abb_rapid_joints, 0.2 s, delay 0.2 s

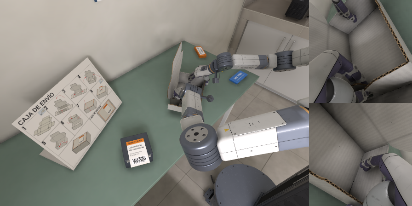R joints 42 14 -60 85 13 -74 27, 591 -29 47, 7 -27 -96, 90 43 -6, 77, tips 18 14 125, 24 106 124, 12 106 126, -9 40 65, -21 39 59. L joints 56 48 -85 97 47 -37 9, 563 175 35, 16 13 -98, -65 76 0, 0, tips 14 -37 123, 21 -49 123, 6 -49 123, -10 -44 55, -22 -42 51. Torso joints 812. Base. Camera 185 711 764, 49 -45 -75, -68 -73 0
T_ROB_R: MoveAbsJ [41.8,13.8,-60.0,85.5,12.9,-74.5,26.6], vmax, fine, tool0;
T_ROB_R: g_MoveTo 77.4;
T_ROB_R: Set_thumb [18.1,13.5,124.7];
T_ROB_R: Set_index [24.1,106.0,123.9];
T_ROB_R: Set_middle [12.1,105.9,125.9];
T_ROB_R: Set_ring [-8.9,40.2,64.5];
T_ROB_R: Set_little [-20.8,38.8,59.4];
T_ROB_L: MoveAbsJ [56.1,48.0,-84.6,96.6,46.6,-37.2,9.2], vmax, fine, tool0;
T_ROB_L: g_MoveTo 0.0;
T_ROB_L: Set_thumb [13.9,-36.9,123.3];
T_ROB_L: Set_index [20.6,-48.7,123.0];
T_ROB_L: Set_middle [6.4,-48.7,123.4];
T_ROB_L: Set_ring [-9.9,-43.6,55.3];
T_ROB_L: Set_little [-22.0,-42.0,50.7];
Set_torso [811.6];
Set_base [0.0,0.0,0.0];

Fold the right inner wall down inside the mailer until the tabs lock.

T_ROB_R: MoveAbsJ [41.8,13.8,-60.0,85.3,12.9,-74.3,26.6], vmax, fine, tool0;
T_ROB_R: g_MoveTo 72.5;
T_ROB_R: Set_thumb [19.3,17.2,123.9];
T_ROB_R: Set_index [23.5,105.8,124.0];
T_ROB_R: Set_middle [9.1,103.1,126.7];
T_ROB_R: Set_ring [-9.2,40.1,64.9];
T_ROB_R: Set_little [-20.6,38.8,59.4];
T_ROB_L: MoveAbsJ [56.2,47.8,-84.6,96.3,46.8,-37.4,9.1], vmax, fine, tool0;
T_ROB_L: Set_thumb [19.0,-70.1,106.3];
T_ROB_L: Set_index [19.5,-36.0,116.7];
T_ROB_L: Set_middle [4.1,-32.6,113.3];
T_ROB_L: Set_ring [-10.0,-43.6,55.4];
T_ROB_L: Set_little [-21.5,-42.0,50.7];
Set_base [0.0,-0.1,0.0];
